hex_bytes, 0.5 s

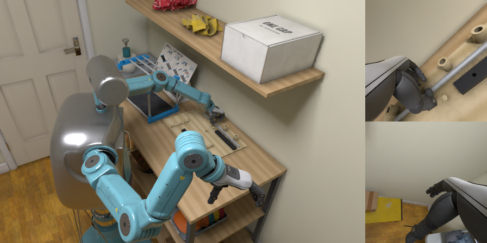R 155 609 450, 9 100 0, 100 -9 -1, 96, tips 15 -12 123, 21 106 124, 4 106 125. L 251 1091 1378, 0 100 0, -86 0 -51, 11, tips 18 -29 106, 17 -65 108, 6 -43 74. Base. Camera 1122, 2 62 78, 100 -4 0

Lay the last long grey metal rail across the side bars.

8008008008008008000008008008008008008008008008007FE8018FE800800800E2D800800800800800800800800800800800800
